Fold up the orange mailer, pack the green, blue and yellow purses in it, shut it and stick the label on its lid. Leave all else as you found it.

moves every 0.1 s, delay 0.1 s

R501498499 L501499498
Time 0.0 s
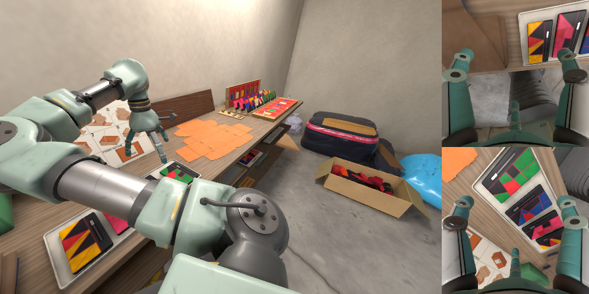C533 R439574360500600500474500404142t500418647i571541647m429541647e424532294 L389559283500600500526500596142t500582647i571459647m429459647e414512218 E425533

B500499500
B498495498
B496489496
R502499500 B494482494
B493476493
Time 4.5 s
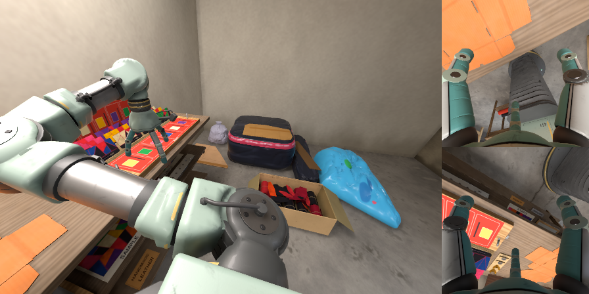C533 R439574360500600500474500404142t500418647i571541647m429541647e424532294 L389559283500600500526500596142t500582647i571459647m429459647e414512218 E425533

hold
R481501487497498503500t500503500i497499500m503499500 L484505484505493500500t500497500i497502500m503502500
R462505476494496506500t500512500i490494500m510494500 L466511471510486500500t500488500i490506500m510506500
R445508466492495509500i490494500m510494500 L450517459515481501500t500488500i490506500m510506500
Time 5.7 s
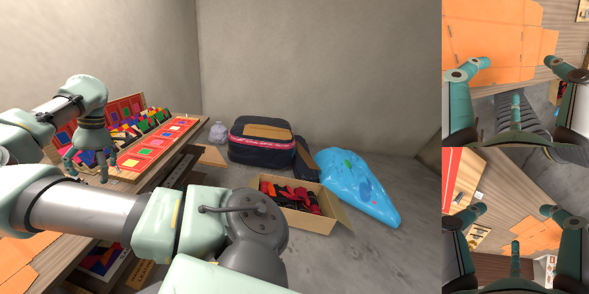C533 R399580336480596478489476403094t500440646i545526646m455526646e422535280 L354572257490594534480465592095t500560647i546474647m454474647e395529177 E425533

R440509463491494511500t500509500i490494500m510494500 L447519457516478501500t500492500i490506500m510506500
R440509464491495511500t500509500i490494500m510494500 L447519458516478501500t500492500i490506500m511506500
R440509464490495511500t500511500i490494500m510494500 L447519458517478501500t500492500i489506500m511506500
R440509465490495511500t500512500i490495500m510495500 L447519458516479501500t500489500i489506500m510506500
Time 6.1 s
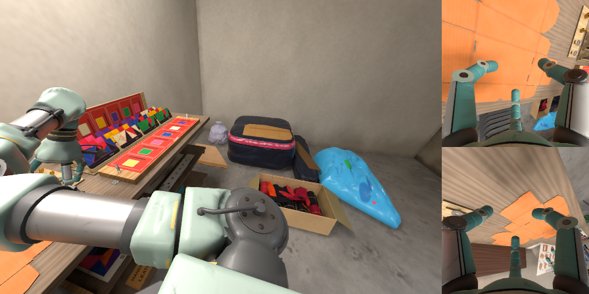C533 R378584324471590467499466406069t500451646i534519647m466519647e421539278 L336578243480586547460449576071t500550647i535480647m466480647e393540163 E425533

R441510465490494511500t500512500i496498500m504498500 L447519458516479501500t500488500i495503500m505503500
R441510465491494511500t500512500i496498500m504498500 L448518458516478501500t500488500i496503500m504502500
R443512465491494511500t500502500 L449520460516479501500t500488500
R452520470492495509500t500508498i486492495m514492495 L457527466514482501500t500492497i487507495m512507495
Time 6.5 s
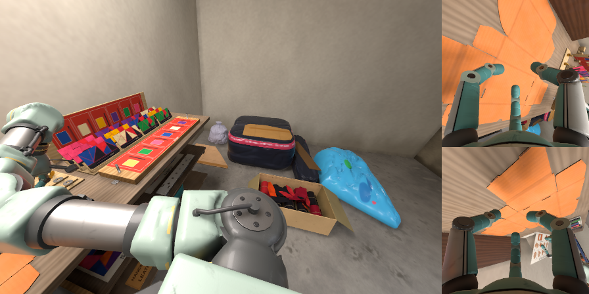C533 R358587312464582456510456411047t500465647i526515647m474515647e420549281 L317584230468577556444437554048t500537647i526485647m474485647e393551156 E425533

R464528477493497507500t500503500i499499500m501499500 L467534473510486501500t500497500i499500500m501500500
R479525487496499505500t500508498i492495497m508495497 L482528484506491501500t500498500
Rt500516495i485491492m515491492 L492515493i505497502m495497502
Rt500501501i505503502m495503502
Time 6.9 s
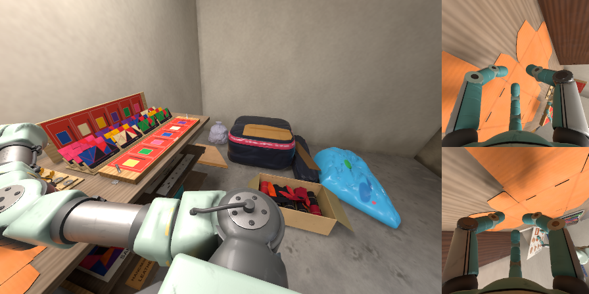C533 R344594303460575448518450415033t500471646i520511645m480511645e420557287 L304594220457569559436431534037t500529646i522487646m479487646e394560154 E425533

hold
R503499501 L503498501
hold
Ri502501500m498501500 L502499501 E507500
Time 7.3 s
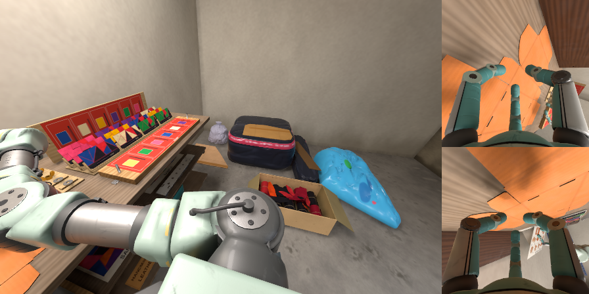C533 R342595303459575448518451415036t500473646i522513647m478513647e419558287 L303595219456568559436430533039t500528647i524486647m476486647e393561154 E425533

Rt500499500 E526502
E556504
E590506
E621507
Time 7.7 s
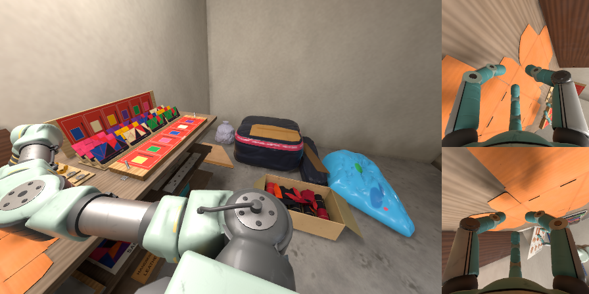C533 R349595315455575451511451414040t500472647i524514647m476514647e425558293 L304596235461568562439430538039t500528647i524486647m476486647e388561163 E430533

E644509
E657510
E659510
E649509
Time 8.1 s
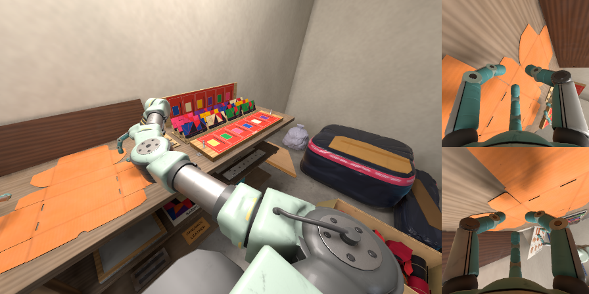C535 R415595380436575481466451420040t500472647i524514647m476514647e469557322 L335595335498568573467430564039t500528647i524486647m476486647e371560229 E461535

E628508
E599506
E563504
hold
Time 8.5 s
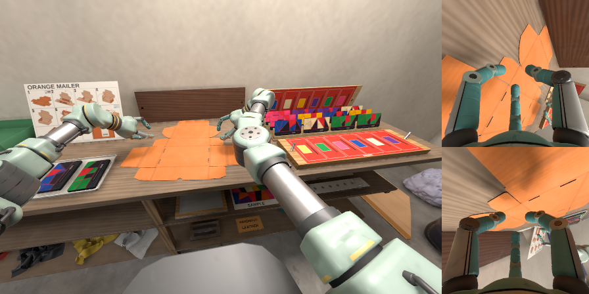C537 R511594402436575519428451451040t500472647i524514647m476514647e525557324 L419594407538568563507430571039t500528647i524486647m476486647e392559299 E493537

hold
hold
hold
hold
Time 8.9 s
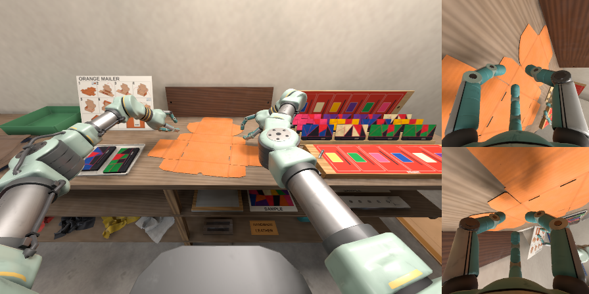C538 R531594400439575526423451460040t500472647i524514647m476514647e536556321 L440594415545568558515430570039t500528647i524486647m476486647e401559311 E500537

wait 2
Re506496501
Re505491501
Re505484500
Re505480500
Re505478500
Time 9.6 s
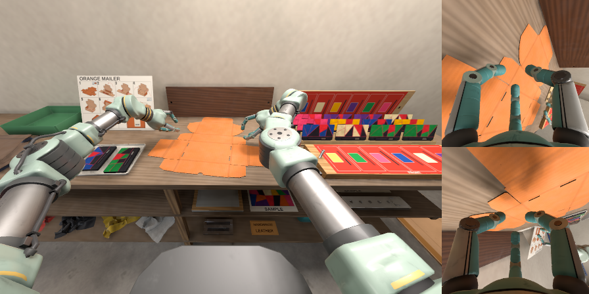C538 R531594400439575526423451460040t500472647i524514647m476514647e536556321 L440594415545568558515430570039t500528647i524486647m476486647e401559311 E500537

Re505476500
Re505475500
Re505475500
Re505475500
Re505474500
R502508498e516447500 L504507499
R503523499500499500500e521460502 L508522500
R500534498500498500500 L511533500
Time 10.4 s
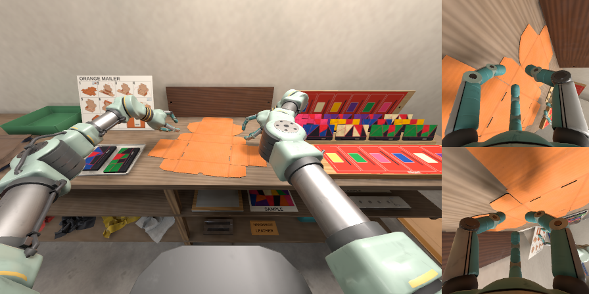C538 R532595400439575527422450461040t500472647i524514647m476514647e536551321 L440595415545568558515430570039t500528647i524486647m476486647e401559311 E500537

R494534497 L511532497
R493525494 L509522493
R492513489 L508511487
R493504484 L507503481500502500500
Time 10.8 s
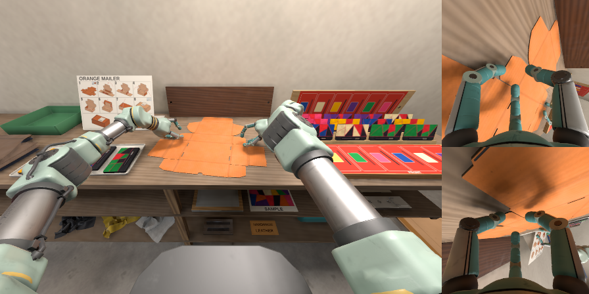C538 R531605399438574525423450459040t500472647i524514647m476514647e539546320 L443605414545568558515430570039t500528647i524486647m476486647e402565310 E500537

R498500480500499500500 L507500475500505501500
R505500476500498500500 L508499469499510501500
R510500472500497500500 L509500463499513501500
R513500468500497500500 L511499457498516501500
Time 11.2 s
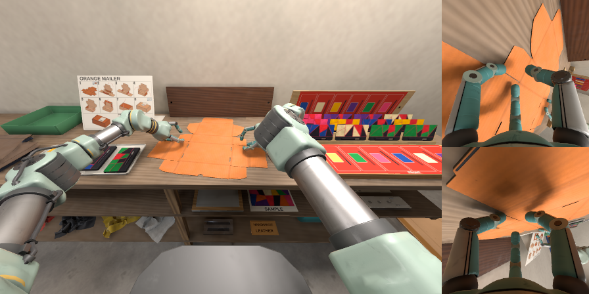C538 R530605394438575525424451458039t500473646i524514647m476514647e533543319 L446605407548569555520431569039t500528647i525488647m476486647e396566307 E500537

R515500464499496500500t500498501 L513499451498518502500i500497500
R515499462499496501500 L513499448498519502500
R516499460499496501500t500497501 L513499446498520502500i499496500
R516499460500496500500 L513499446498521502500
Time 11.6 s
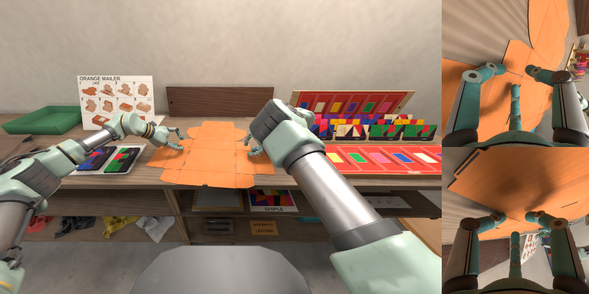C538 R535606382437574522426451455039t500473646i524514647m476514647e530538318 L449605391556570544534432565040t500528647i525488646m476486647e388566302 E500537

R516500460500496500500e502484497 L513499446498521502500
R516500462499496500500t500497501e505483497 L513499448498520503500
R515500464499496500500 L512499451498518502500i500497501
R514500467499497500500t500497501 L511499456498516502500
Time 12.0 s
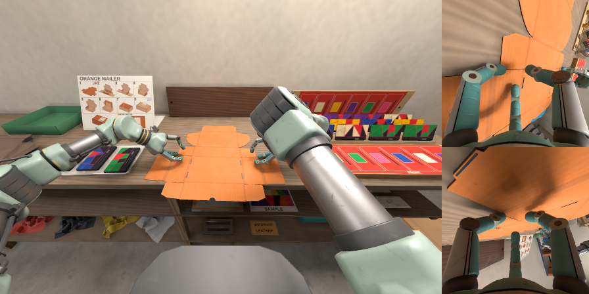C538 R540606370436574520427451452039t500473646i524514647m476514647e529532316 L454605374562573529550434556039t500528647i524487646m476486647e382566296 E500537

R512500471500497500500 L509499462499514502500i500497501
R509500478 L507500471499511502500
L505500483499507501500
R503500494499499500500t500497501 L503500492
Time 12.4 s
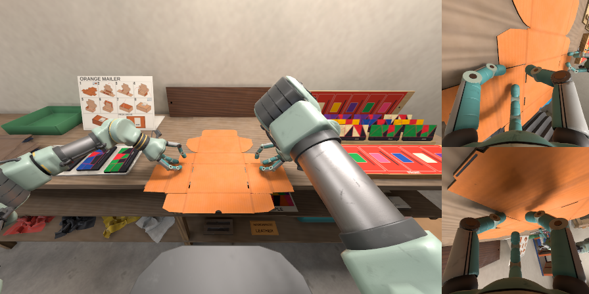C538 R543606361436574518429451450040t500473647i524514647m476514647e531527315 L456606362564574519560436549039t500528647i524486647m476486647e379565293 E500537

Rt500496501
hold
Li501496501
R502497500
R504481505499501499500 Li500495501
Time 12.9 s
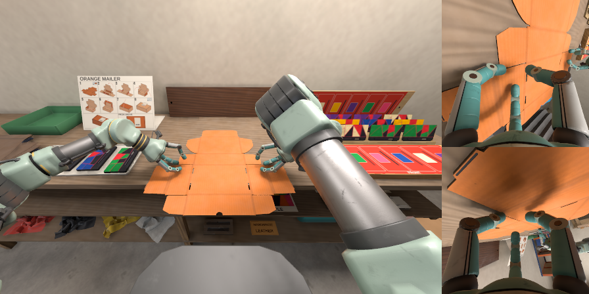C538 R543606360436575517429451449040t500472647i524514647m476514647e531527315 L456606361564574517561436548039t500528647i524487647m476486647e378565293 E500537

R509464509498501497500
R521451507497503491500t500500501
R533449500495505485500t500502499 Li501495501
R543451493493508481500t500503499
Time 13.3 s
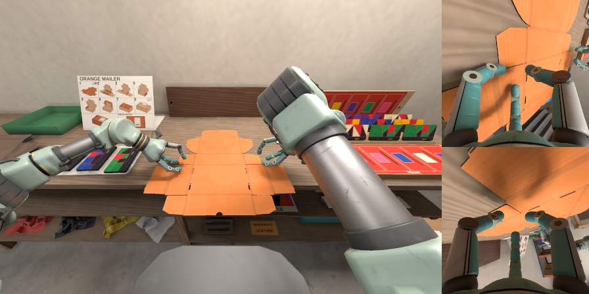C538 R545597362438577517427452451042t500469648i524514647m476514647e531523313 L456606361564575517561437548039t500528647i524487647m476486647e378565292 E500537

R547453491492509479500 Li501494501
R548454490492509478500
R548454490492508478500
R548455490492508478500
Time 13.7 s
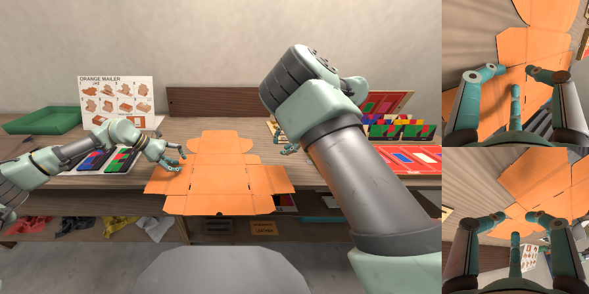C538 R560582360459590514414466462040t500472647i524514647m476514647e530515310 L456605361565574517561436548040t500528647i524487647m476486647e378565293 E500537

R548455490492509478500
R548455490492509478500
R545457491492508479500
R533469493494506485500
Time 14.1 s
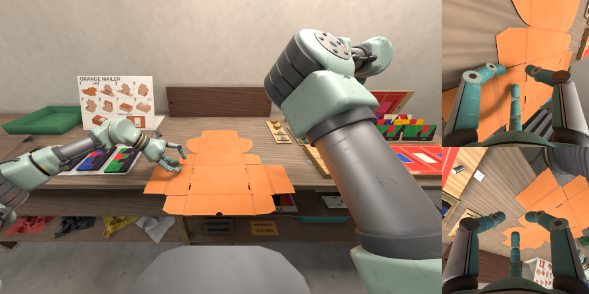C538 R576568357484598509405486473040t500472647i524514647m476514647e531511308 L456605361565574517561436548040t500528647i524486647m476486647e378565293 E500537

R518483496
hold
Li500494501
hold
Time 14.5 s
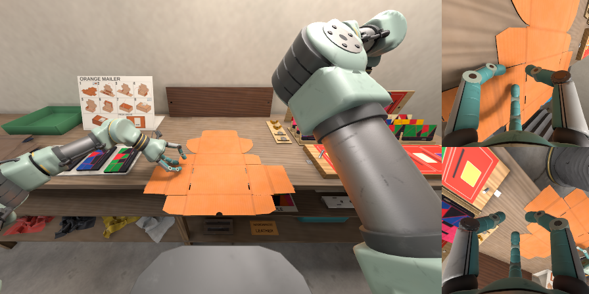C538 R585560356497600504402498478040t500472647i524514647m476514647e534510308 L456605361565574517561436548040t500528647i524486647m476486647e378565293 E500537

hold
hold
Li501493501
R502499498
hold
hold
R501498498
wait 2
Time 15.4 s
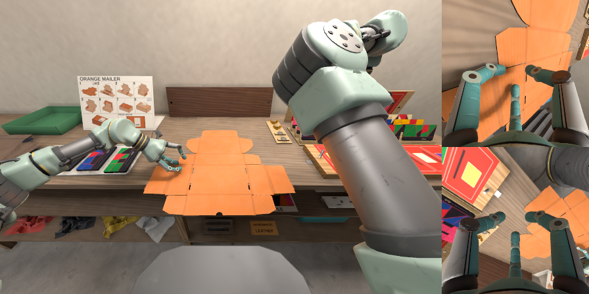C538 R585560356497600504402498478040t500472647i524514647m476514647e534510308 L456605361565574517561436548040t500528647i524486647m476486647e378565293 E500537

hold
R507499494495501493500
R514498490490503485500
R522498489483505476500
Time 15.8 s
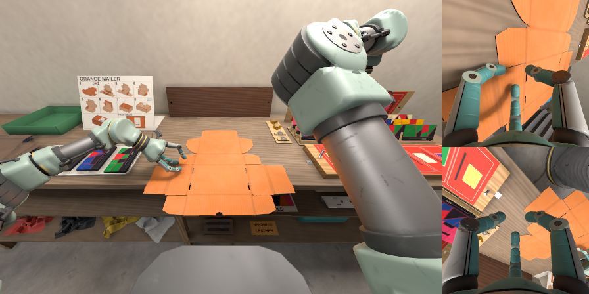C538 R586560355500600501402500479040t500472647i524514647m476514647e533510308 L456605361565574517561436548040t500528647i524486647m476486647e378565293 E500537

R526497491479506469500
R525495494477507465500
R523491496477507462500 L501500500
R518487498479507461500e496539514
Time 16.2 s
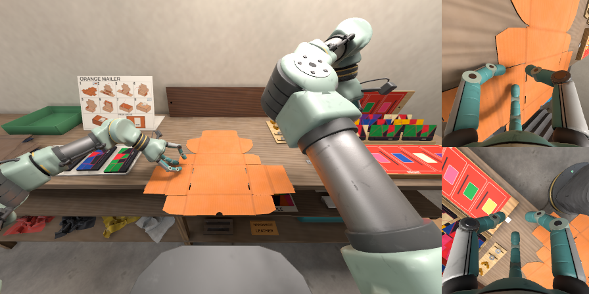C538 R595559351532592478406529482040t500472647i524514647m476514647e531518312 L456605361565574517561436548040t500528647i524486646m476486647e378565293 E500537

R514484499480506460500
R509481502482505459500
R506479503483505458500
R502477505484504457500
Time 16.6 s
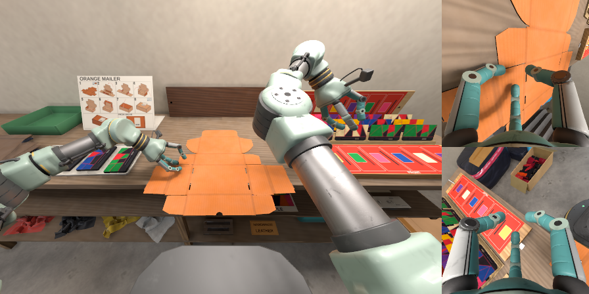C538 R600553351566562457426563478040t500472647i524514647m476514647e529531316 L456605361565574517561436548040t500528647i524486646m476486647e378565293 E500537

R500475506485504457500
R498473506486503457500
R498471506487503457500
R497469505487503457500
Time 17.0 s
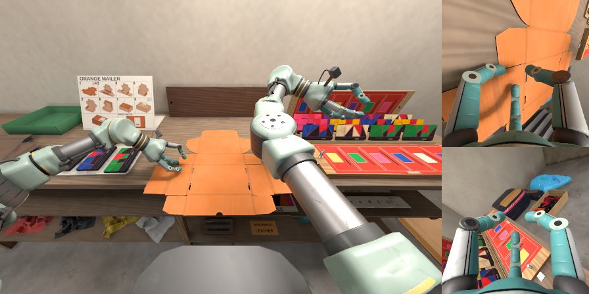C538 R600543353583516447462587468040t500472647i524514647m476514647e529545319 L456605361565574517561436548040t500528647i524486646m476486647e378565292 E500537

R497467504487503456500
R497465503487504456500
R498464501487504456500e526533505
R499463500487505457500e530530504
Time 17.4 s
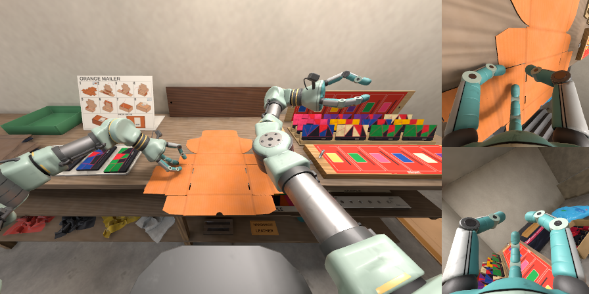C538 R599531355577468445505589455040t500472647i524514647m476514647e533559320 L456605361565574517561436548040t500528647i524486646m476486647e378565292 E500537

R501462497487507457500
R503462495486509458500 Li502495501
R503463493486511458500
R503465491486513459500
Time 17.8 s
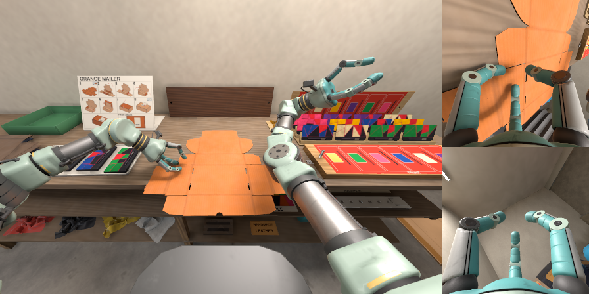C538 R598518355547429447540570441040t500472647i524514647m476514647e543569321 L456605361565574517561436548040t500528647i524486646m476486647e378565292 E500537

R502468489487514459500 Li502495502
R500472488487516459500
R498477488487517460500e556513493
R494484488487517460500
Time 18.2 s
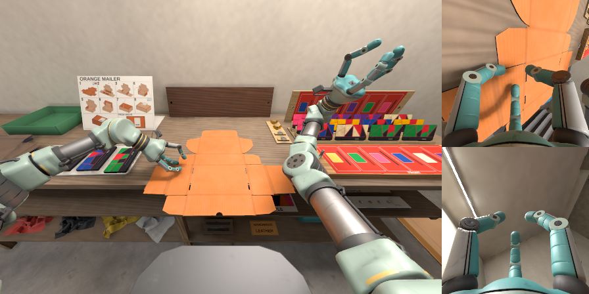C538 R597507353501410456555537425040t500472647i524514647m476514647e559576320 L456605361565574517561436548040t500528647i524486647m476486647e378565292 E500537

R491490489487518460500
R487497489488518460500
R484504490488518460500
R482513490488517460500
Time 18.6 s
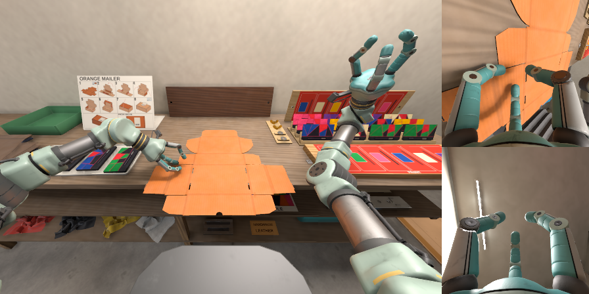C538 R592504350453416473547502412040t500472647i524514647m476514647e576580317 L456605361564575517561437548040t500528647i524486647m476486647e378565293 E500537

R480521491487517460500e548512476 Li502495501
R479529491487517460500e545513474
R478537491486516460500
R478546490485515460500
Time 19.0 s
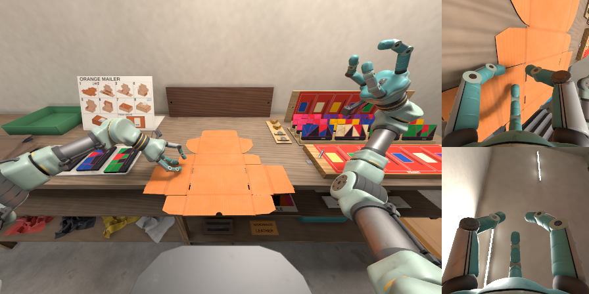C538 R584512349418443497523472407040t500472647i524514647m476514647e592585309 L456605361564575517561437548040t500528647i524485647m476486647e378565293 E500537

R478554489484514460500
R478563486482512460500e539517463
R476570484480510461500e535517462 Li502496501
R472576482479507462500e528517465
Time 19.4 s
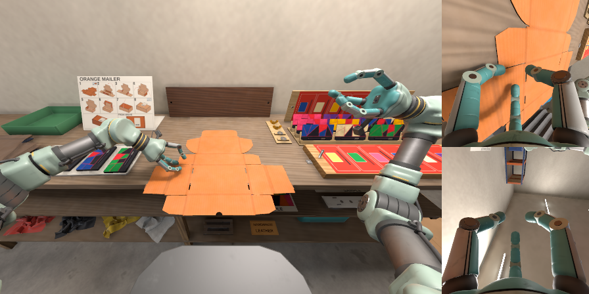C538 R577532346403486518491452413040t500472647i524514647m476514647e606591298 L456605361564575517561437548040t500528647i524486647m476486647e378565293 E500537

R466578482478504464500
R458576484478500466500
R450571487479498467500
R439563492481497466500
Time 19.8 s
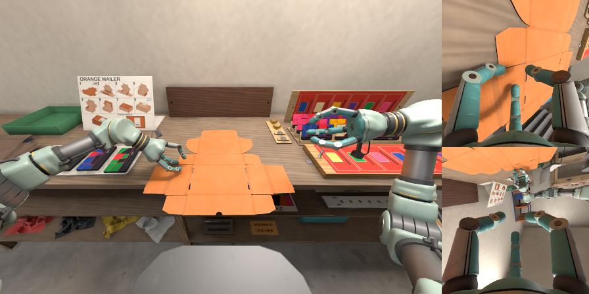C538 R565558341407530520465441427040t500472647i524514647m476514647e614596288 L456605361564575517561437548040t500528647i525486647m476486647e378565293 E500537

R431555498484497464500e485483526
R423541505490500461500e471471544
R420529511497503459500
R427513514504506463500
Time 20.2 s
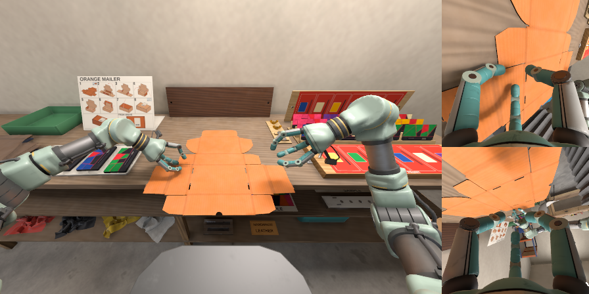C538 R543578341427568510443448436040t500472647i524514647m476514647e611593293 L456605361564575517561437548040t500528647i524486647m476486647e378565293 E500537

R440503514508507470500
R462498509508505481500 Li502496501
hold
hold
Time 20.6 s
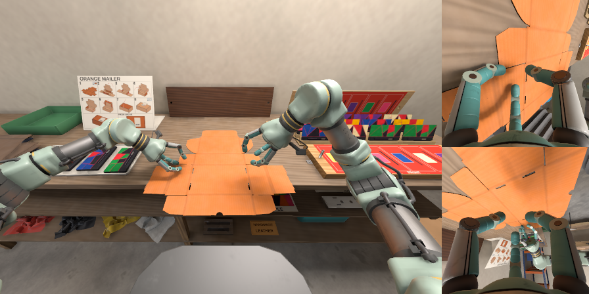C538 R526580345453586519426474438040t500472647i524514647m476514647e599578308 L456605361565575517561437548039t500528647i524486646m476486647e379565293 E500537

hold
hold
Li502496501
R495505494t500508500i493496500m507496500e501501499 L496495505499498498500
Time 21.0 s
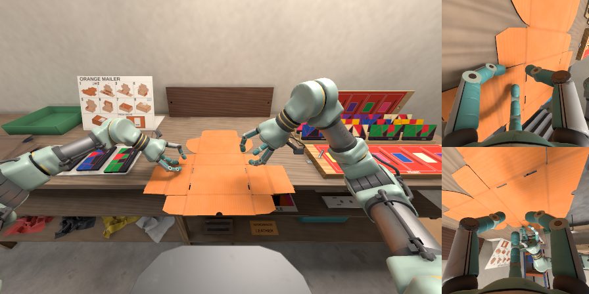C538 R525580345455587520425475438040t500472647i524514647m476514647e597577309 L456605361564575517561437548040t500528647i524486646m476486647e378565293 E500537

R485516483t500512500i490494500m510494500e500508498 L487485514498496495500
R476526473t500512500i490494500m510494500 L480479523495492489500
R471532466t500504499i495497498m505497498 L477478528491489481500i501501500
R471534465t500514493i482490490m518490490 L479482529488486475500i499503500
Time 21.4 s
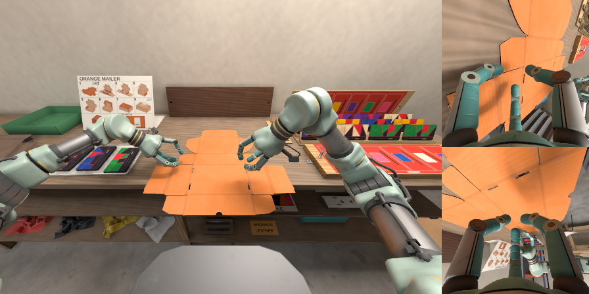C538 R520586340455587520425476438019t500483647i515509647m485509647e597578309 L452601366569571518554434553042t500528647i526482647m476486647e378565293 E500537

R472536464t500503499i497498499m503498499e487527496 L480486530486484471500
R475539466t500513494i485491491m515491491e491527493 L482490526488485469500i498502499
R478542469t500518489i478487482m522487482e493528491 L484497518493489468500
R484539476t500497502i502501502m498501502 L488502510498492473500
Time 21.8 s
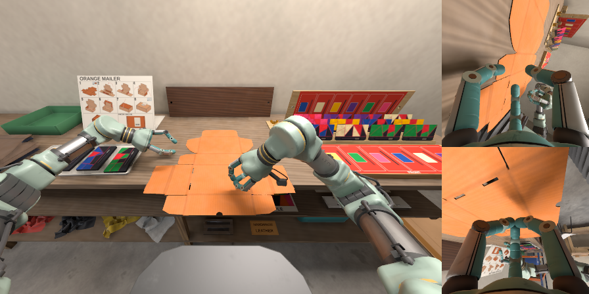C538 R511598329455587521425476438000t500492643i506503642m494503642e593588308 L446597375585548521522431569040t500528647i524485647m476486647e380570294 E500537

R491530485i504503503m496503503 L493503504500496482500
R497519493t500494504i506504505m494504505e503511493
R500514497t500501500i499500500m501500500e506504494
R502510499t500511495i487493492m513493492e505500496
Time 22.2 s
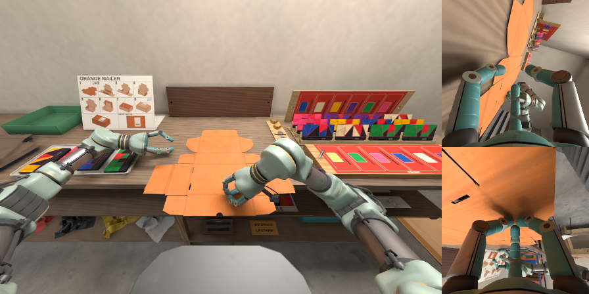C538 R508608325454587520425475438007t500488645i510505645m490505645e593595305 L444597377592531525504429571040t500528647i524486646m476486647e381578292 E500537

Rt500498501i501501501m499501501
Rt500495503
Ri505503503
Rt500495503
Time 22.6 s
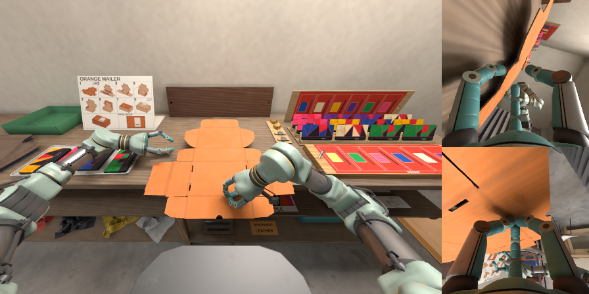C538 R508610325454587520426475438005t500490645i509505646m491505646e594595304 L444597377592530525504429571040t500528647i524486646m476486647e381579292 E500537

Rt500495502
Rt500495502
Rt500495502
L501498498
